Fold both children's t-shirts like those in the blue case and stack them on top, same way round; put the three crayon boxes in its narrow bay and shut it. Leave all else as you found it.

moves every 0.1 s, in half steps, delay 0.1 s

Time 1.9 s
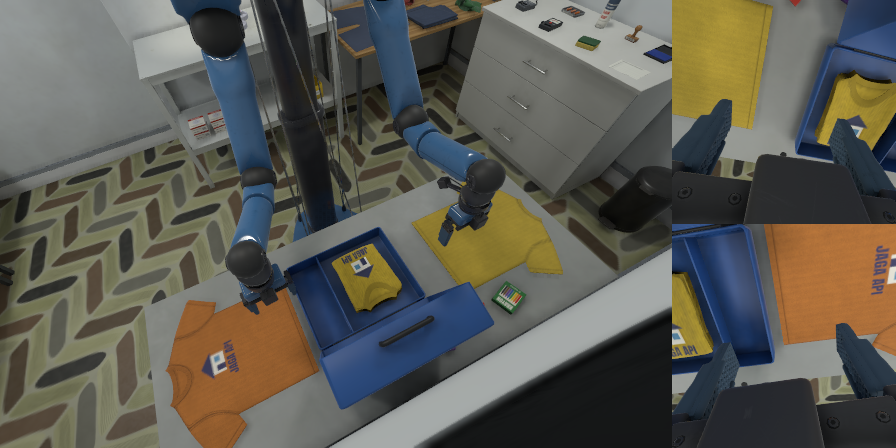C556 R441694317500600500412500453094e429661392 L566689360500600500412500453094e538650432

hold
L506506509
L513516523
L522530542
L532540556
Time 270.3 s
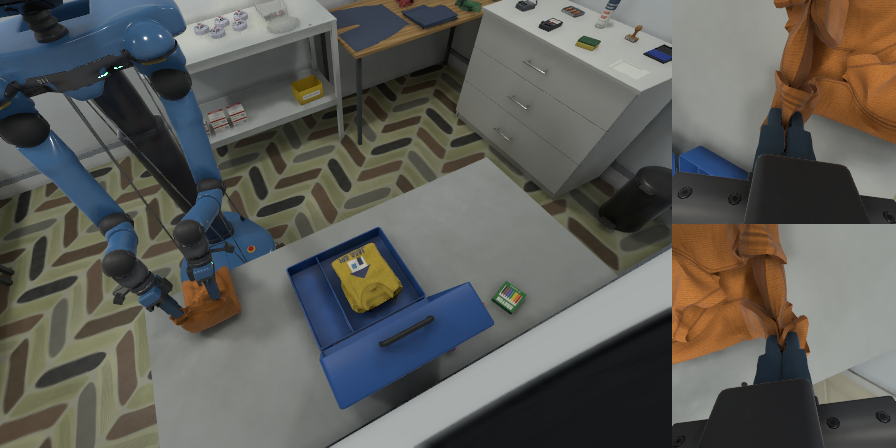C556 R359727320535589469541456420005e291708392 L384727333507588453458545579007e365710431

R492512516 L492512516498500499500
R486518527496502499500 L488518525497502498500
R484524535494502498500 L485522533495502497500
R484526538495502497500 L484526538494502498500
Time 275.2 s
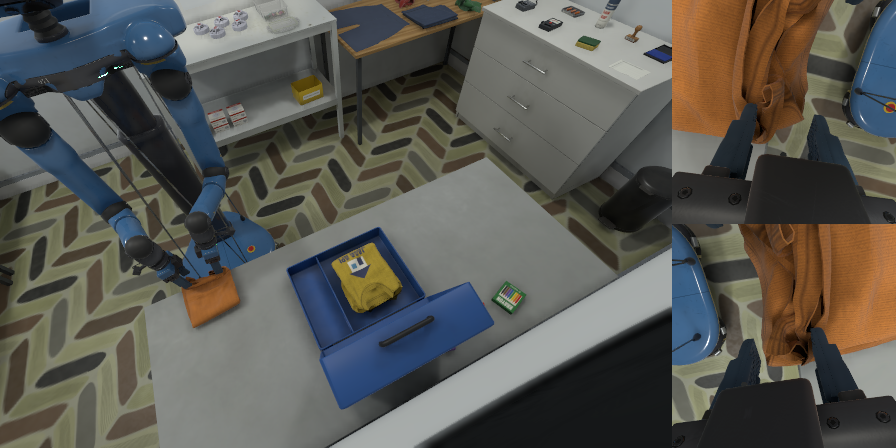C556 R338757363521598493544484411050e268722420 L364757376493598479456516588050e357722466

R479510541484500492500 L480510540484500492500
R479506541481500489508 L479506541481500489508
R480500540476500489500 L479500541476500489500
R481494538473500486508 L481494538472500488516
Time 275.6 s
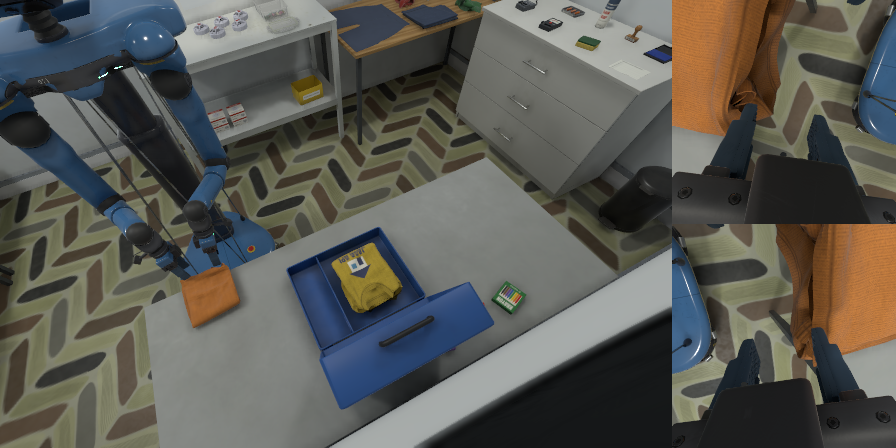C556 R334759371526595482543472414058e258723429 L360758383499595469457528586050e355722479

R486486532471500485500 L486486532472500488500
R490480522475500488500 L490480522475502488500
R495486511486500493500 L493486510484502492500
R499496502494500498500
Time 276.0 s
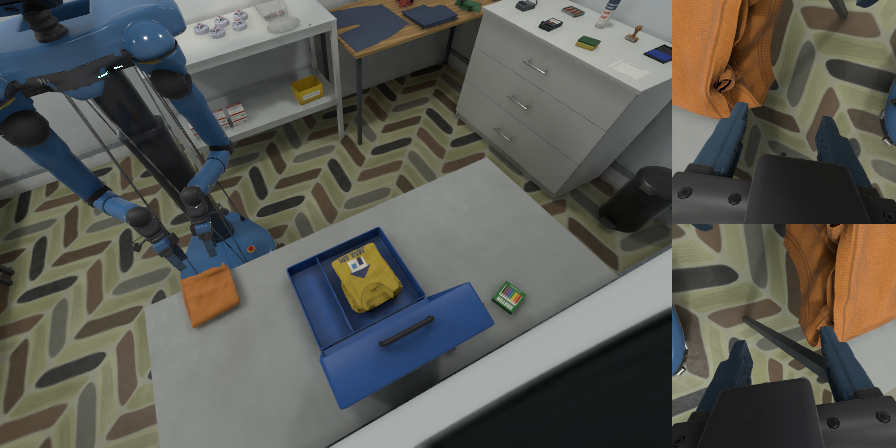C556 R330755378536586463538450422066e240720439 L356755391508586449462550578066e357719500

L501500498
hold
R500500500500498500504 L500500500500500500503
R500500500497500498500 L499500502496500499500
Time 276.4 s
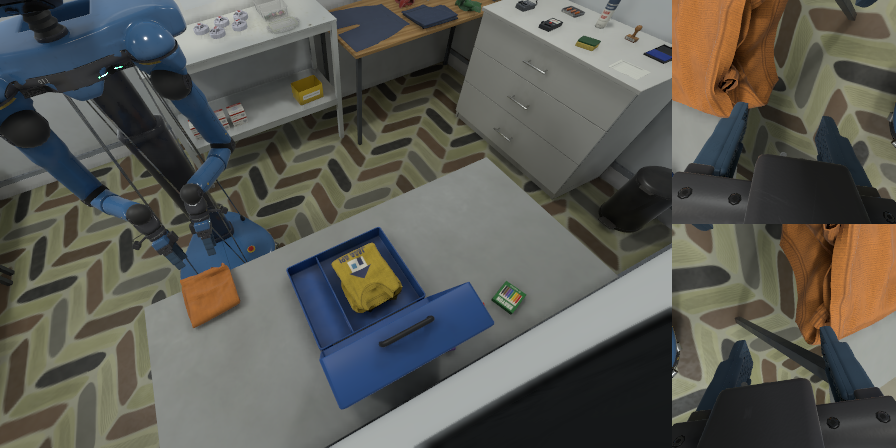C556 R330755378536585461538449423066e240720439 L356755391508585448462551577066e357719500

R499500497490500493510 L499498502492500497507
R501502496482500490500 L499498502487500494500
R499506494476502489513 L500500500481500492505
R500506493472502488500 L500502500480500491500
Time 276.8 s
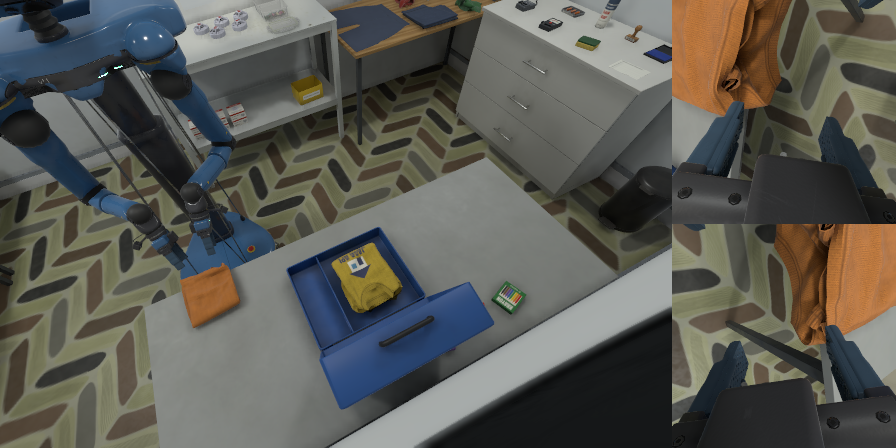C556 R330756377540579453535440428082e234719440 L356755391511581442464558573077e359718505

R500506493472500488507 L501500498480500491504
R500506493473500486500 L501502498480502491500
R501506491471502485505 L503504499478502490505
R502506494471502485500 L502502497478500490500
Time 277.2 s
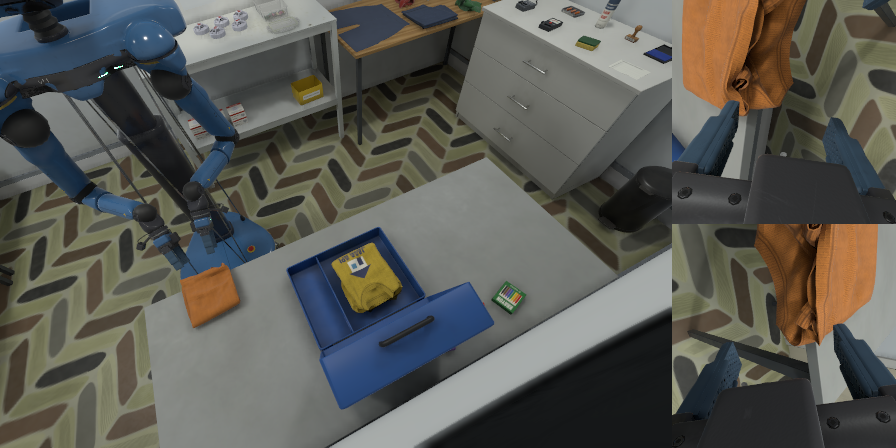C556 R330757376546565440529425441089e229717440 L356755391516571431469569565081e362716509

R502508494473500486500 L501502498480500491504
R501510491473500486500 L502502497480500491500
R502512489472500488500 L502504497480500491500
R504514491470500487500 L502504497480502491500
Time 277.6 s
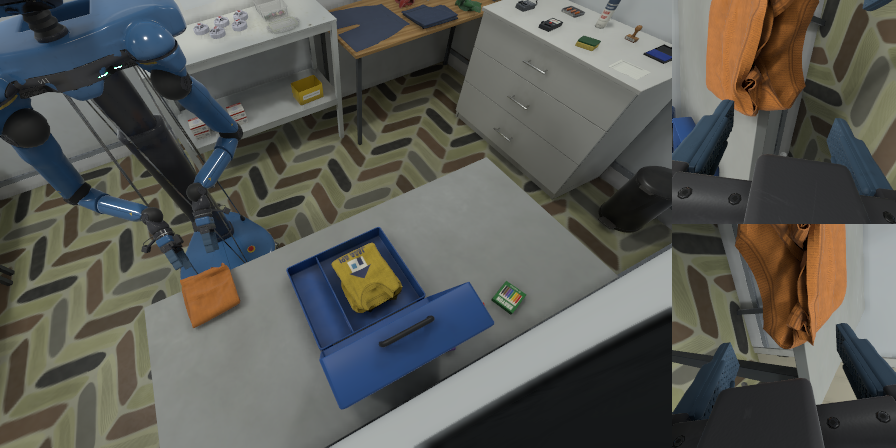C556 R331759374552545428519411458094e225716438 L356756390521558421474581552090e366714513

R505516489471500485500 L502504497480500491500
R507514486473500486500 L502506497481500489500
R507512483472500488500 L503506495479500488500
R509508480472500488500 L503506495478500490500
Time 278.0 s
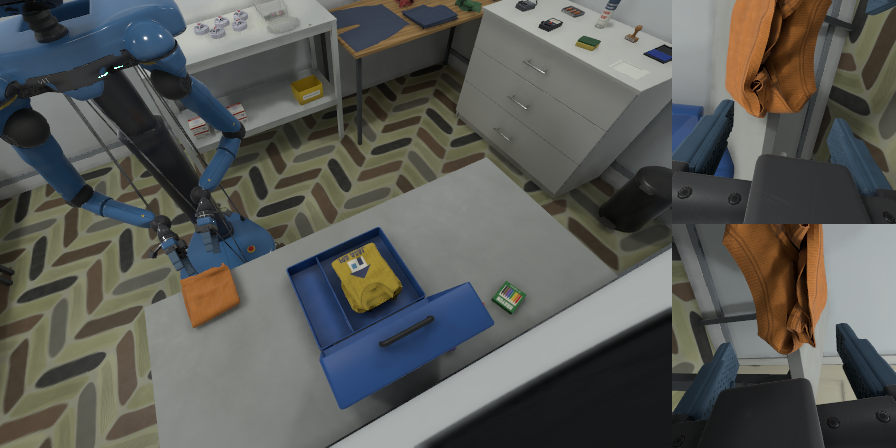C556 R332763372555524420510403478094e228717436 L357757389524543413481590539090e369713514

R510502478475500488500 L503508492480500491503
R517498464482500490500 L503510492480500491500
R524498446491500496500 L506508492480500491500
R527500436 L506510492480500491500
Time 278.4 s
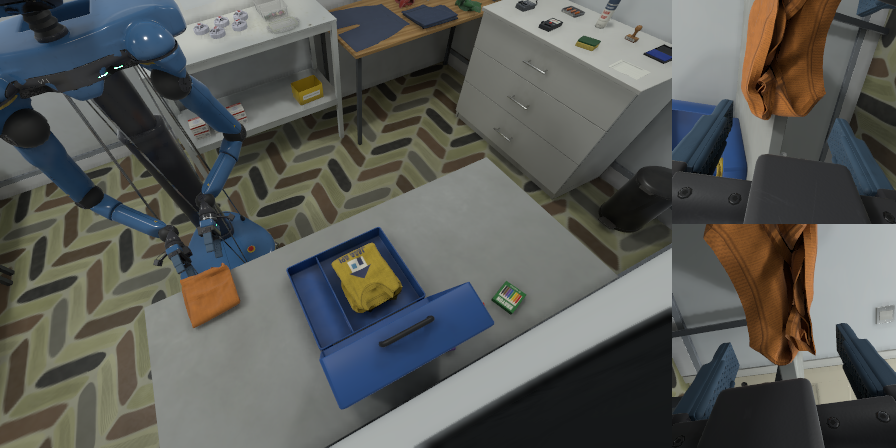C556 R336764364557503418501400497094e240720436 L358760388527525407489597523093e369714510

R528500434498500499500 L506512492480500491500
R525498445 L503508492481500492500
R518498459 L502506494487500494500
R510500478 L501504496492500497500
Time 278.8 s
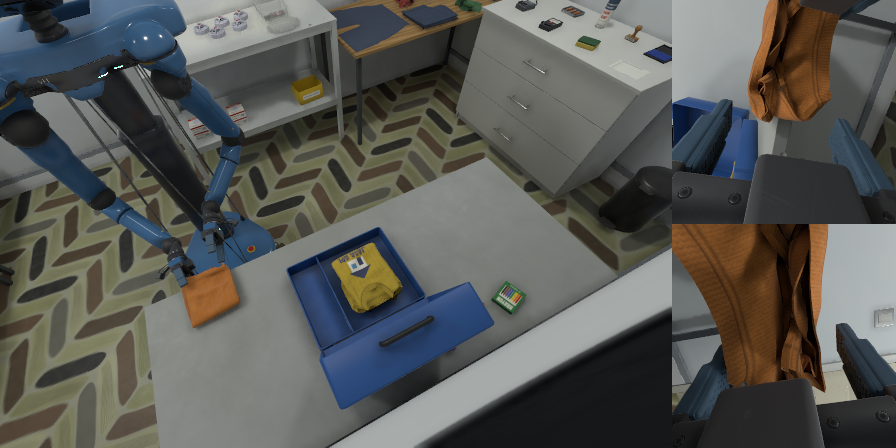C556 R341764352557502418500400498094e248722435 L359762386528511405495599510093e368716507

R503500492
hold
hold
hold
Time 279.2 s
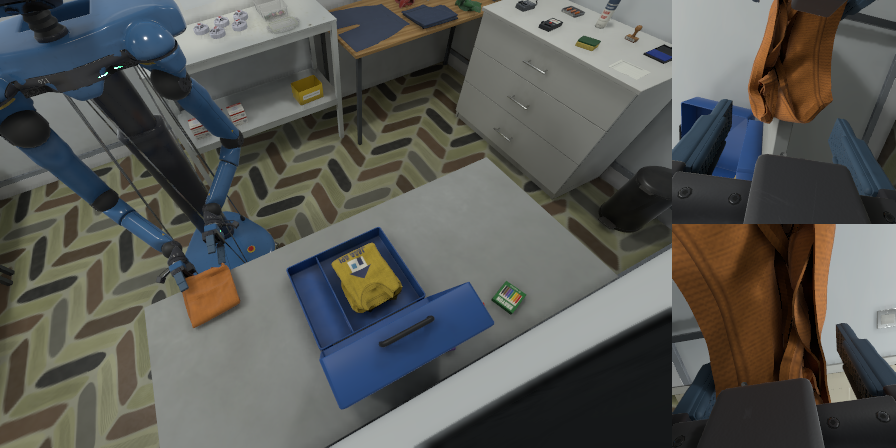C556 R342764349557502418500400498094e250722434 L359762386528507404497600506093e367717506

hold
hold
R502498501
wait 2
R497494501502502501500
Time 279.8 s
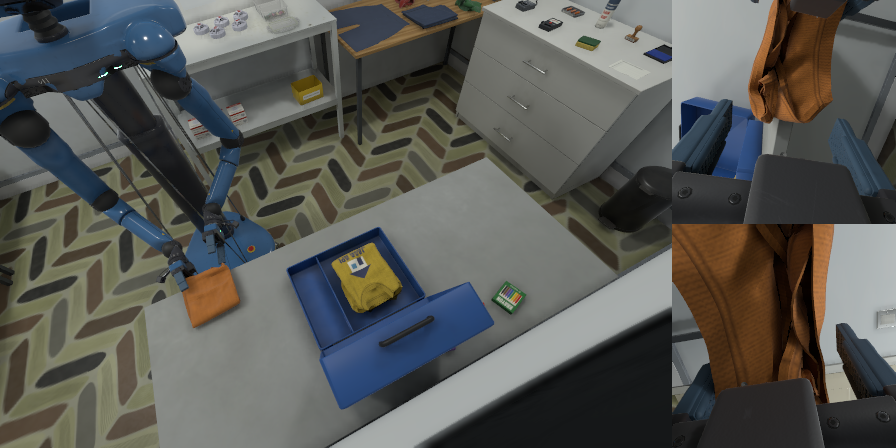C556 R342763349557502418500400498094e250722434 L359762386528507404497600507093e367717506

R495486504503502502500
R491484513508502506500
R487486523513500506500
R488488525517500507500
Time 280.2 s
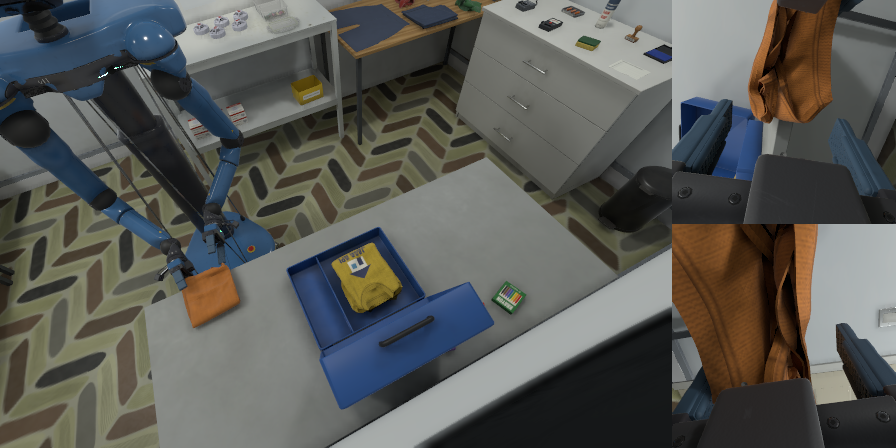C556 R341761351555506417503400495094e247722435 L359762386528507404497600507093e367717506

R489490524519500508500
R491494520519500508500
R492496516520500509494
R494496508520500509500
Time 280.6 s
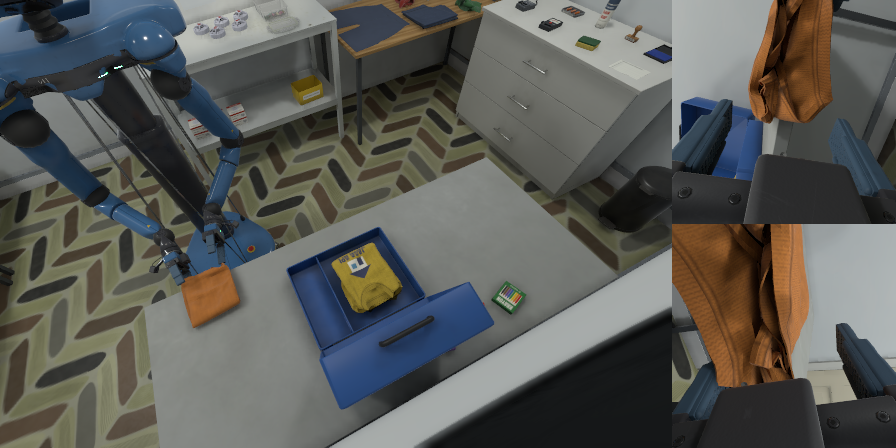C556 R338759356555522419509403479094e239720439 L359762386528507404497600507093e367717506

R497494505520500509486
R498492499522500510500
R502492497520500509492
R503492495516500508500
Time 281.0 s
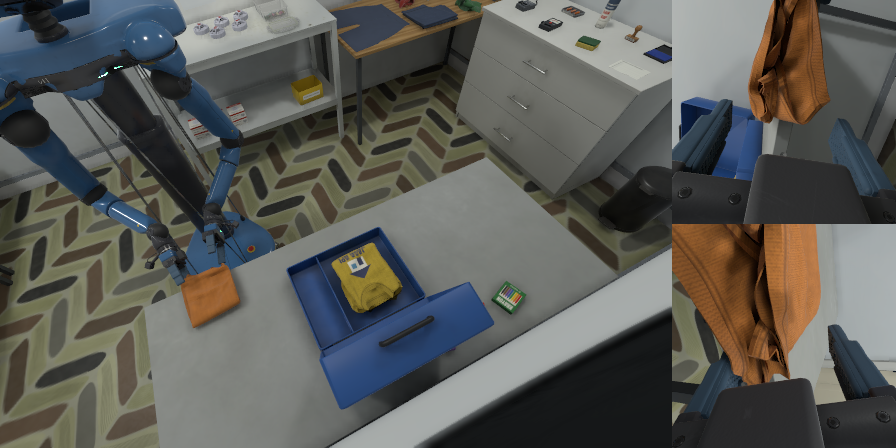C556 R338758357553537423515407466080e238720440 L359762386528507404497600507093e367717506

R502494497513500506500
R501496498
hold
hold
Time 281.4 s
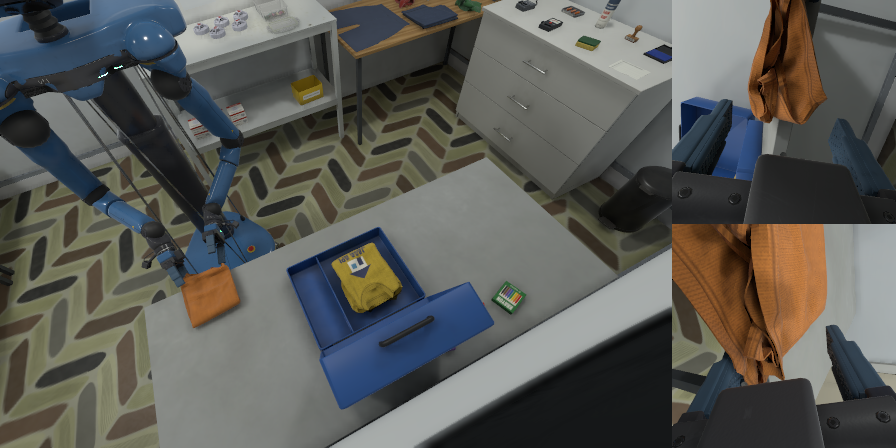C556 R338756356551546427519412457077e240720439 L359762386528507404497600507093e367717506

L503502492498500499500
L507506483497500498500
L510508471495500497500
L516506462495500497500
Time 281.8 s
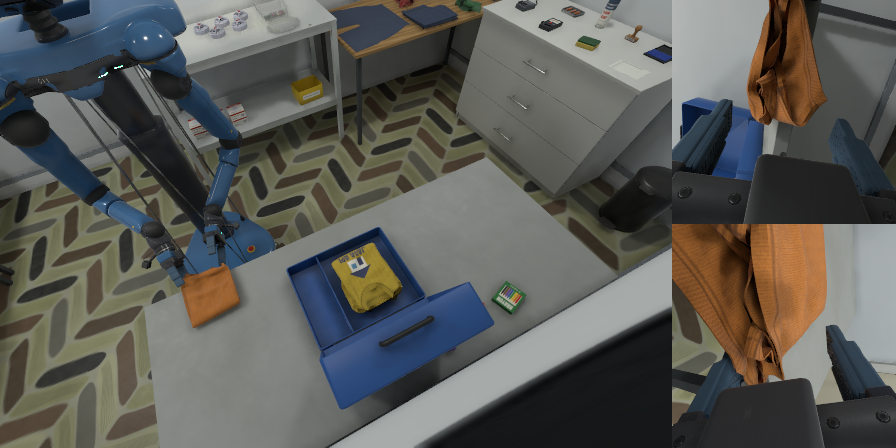C556 R338756356551546427519412458077e240720439 L360763383528505404498600505093e364718503

L518504459497500498500
L517500461
L517498461
L518500459
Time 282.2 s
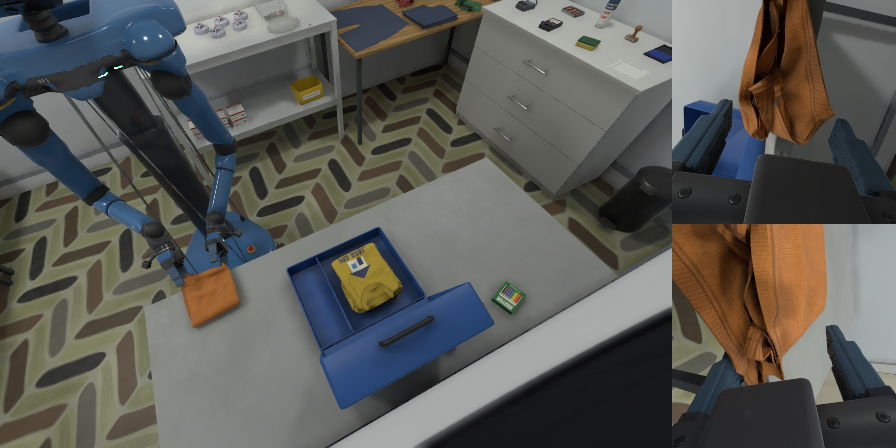C556 R338756356551546427519412458077e240720439 L363764375528503404499600502093e360720498

L520500460498500499500
L519498462
L511488476503500502500
L503478495511500505500
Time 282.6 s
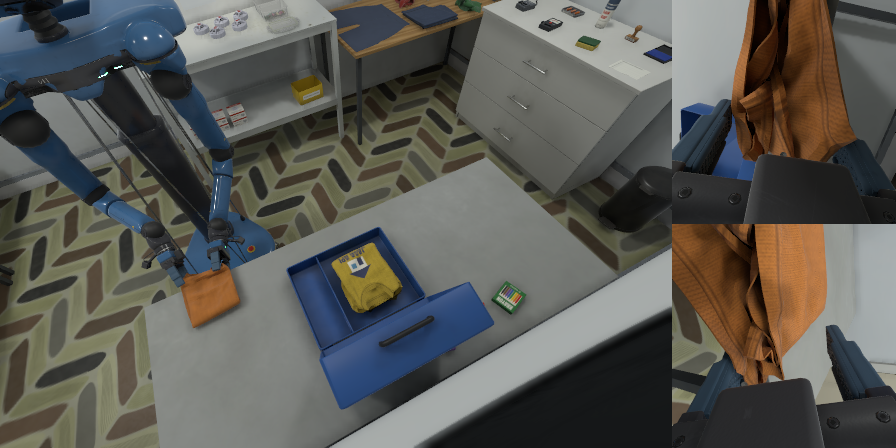C556 R338756356551546427519412458077e240720439 L367764366528502404500600501093e357721491

L495478514517500507500
L489484524519500508500
L488490521520500509500
L493494514520500509496
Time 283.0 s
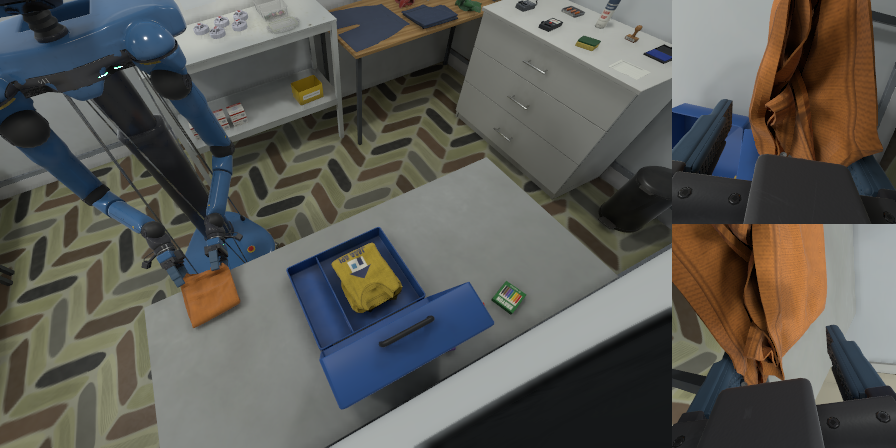C556 R338756356551546427519411458077e240720439 L366759369528516405494599514093e358720499

L496496509520500509500
L498496506522500510487
L501494503522500510500
L501490498522500510496
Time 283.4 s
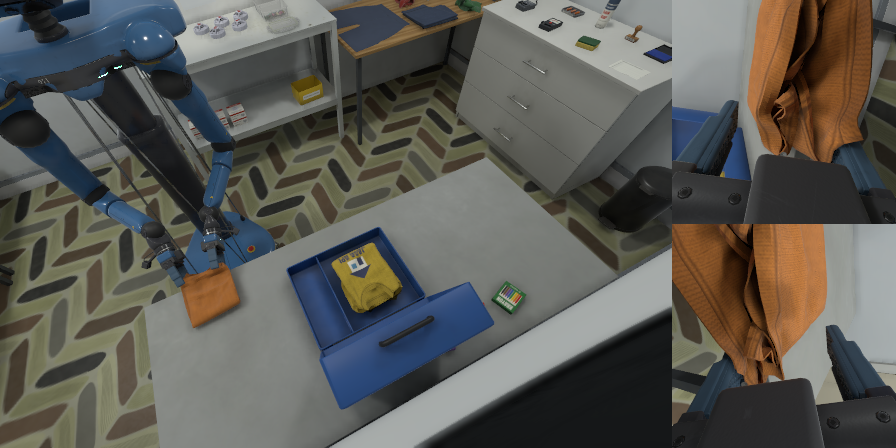C556 R338756356551546427519412458077e240720439 L366758370526531408487595528080e358719501

L502490497519500508500
L501492496514500507500
L499496497509500504500
hold
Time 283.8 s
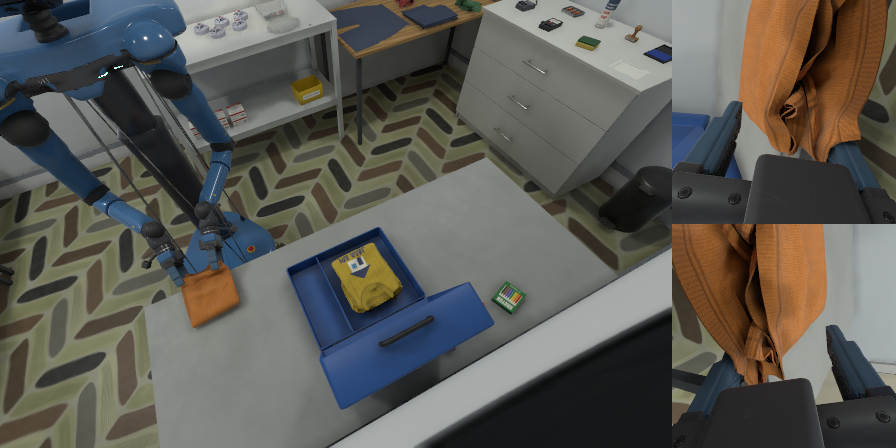C556 R338756356551546427519412458077e240720439 L366756370524545414481589541076e357719500

hold
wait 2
R500500500500500500478 L500500500500500500479
R500502500500500500460 L500502500500500500460
R500502500500500500460 L501502498500500500460
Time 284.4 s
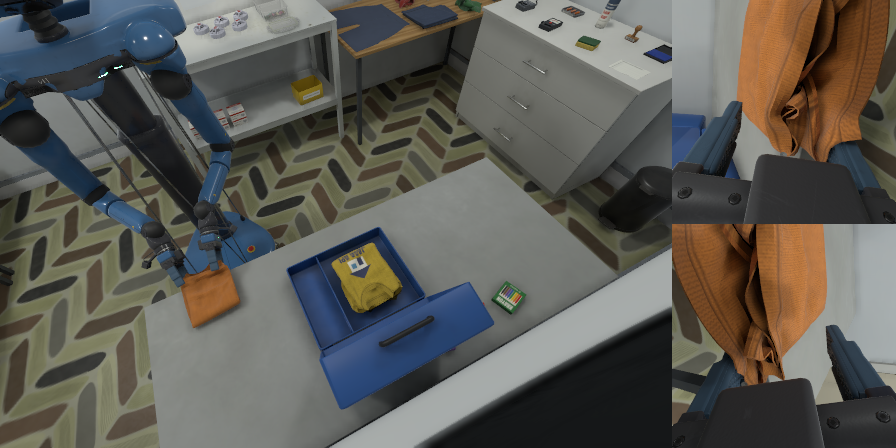C556 R338756356551546427519412458077e240720439 L366756370523546414480588542076e357719499

R501502498500500500460 L501502498500500500460
R501502498500500500461 L500502500500500500460
L500502500500500500490
R500500500 L500500500500500500490
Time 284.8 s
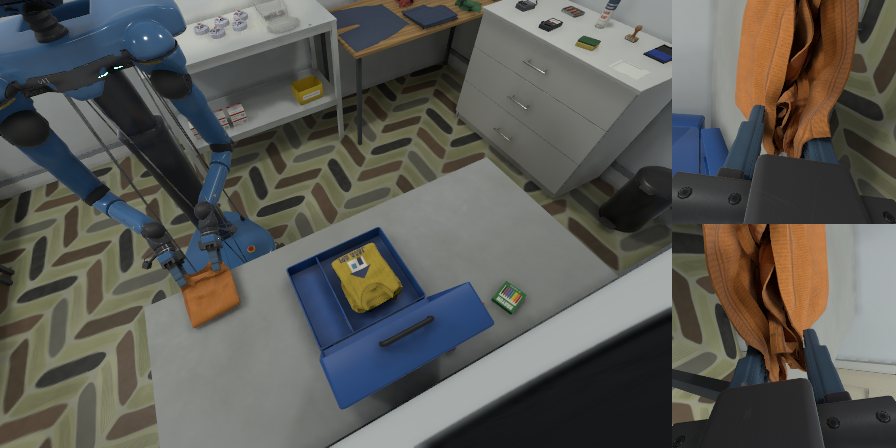C556 R339757356551546427519412458037e240720439 L366757370523546414480588542036e357719499

L501500498500500500490
R500500500500500500490 L500500500500500500490
R500500500500500500493 L500500500500500500490
R500500500500500500495 L500498500500500500490
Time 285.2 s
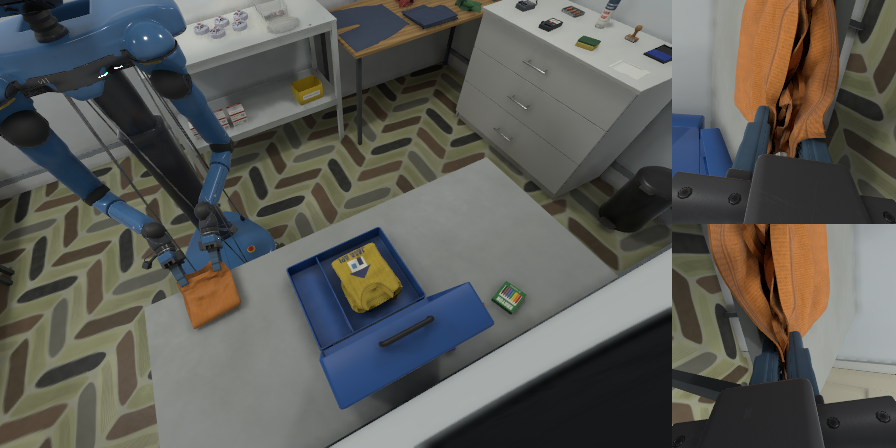C556 R339757356551546427519412458011e240720439 L366757369523546414480588542032e356719499

L500498500500500500490
L500500500500500500494
L500500500500500500494
L500500500500500500490
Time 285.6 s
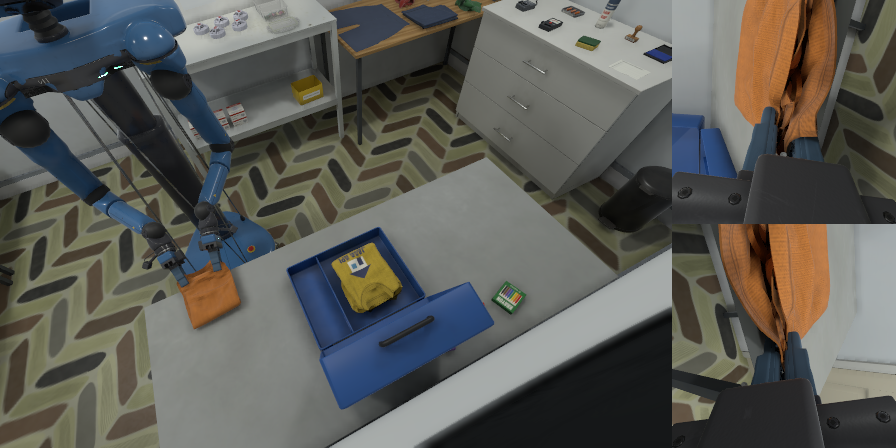C556 R339757356551546427519412458008e240720439 L366757369523546414480588542022e356719499

L500500500500500500492
hold
L500498500500500500494
L500498500500500500494
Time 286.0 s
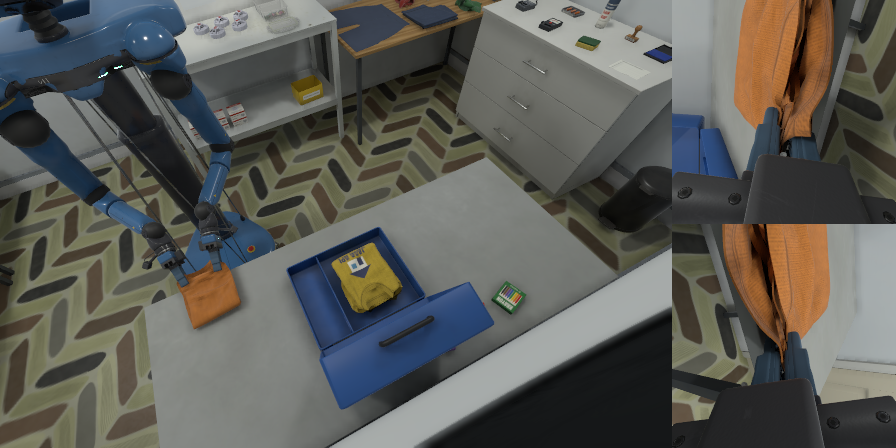C556 R339757356551546427519412458008e240720439 L366757369523546414480588542013e356719499

L500500500500500500494
hold
hold
hold
